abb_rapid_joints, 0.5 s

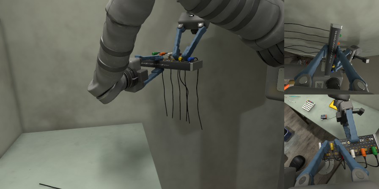R joints 158 -15 -130 102 33 37 -90, 328 271 315, -9 64 -77, 99 14 0, 18. L joints -29 122 -16 108 -110 -98 156, 408 295 283, 14 -99 9, -2 9 100, 24. Camera -161 899 417, 71 -65 -28, -69 -73 -5
T_ROB_R: MoveAbsJ [157.5,-14.7,-129.8,101.7,32.6,37.0,-90.4], vmax, fine, tool0;
T_ROB_R: g_MoveTo 18.1;
T_ROB_L: MoveAbsJ [-29.0,122.1,-16.0,108.3,-109.6,-98.5,156.1], vmax, fine, tool0;
T_ROB_L: g_MoveTo 24.0;

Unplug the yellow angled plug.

T_ROB_R: g_MoveTo 0.1;
T_ROB_L: MoveAbsJ [-29.4,121.6,-15.6,108.2,-109.3,-98.8,156.8], vmax, fine, tool0;
T_ROB_L: g_MoveTo 0.0;
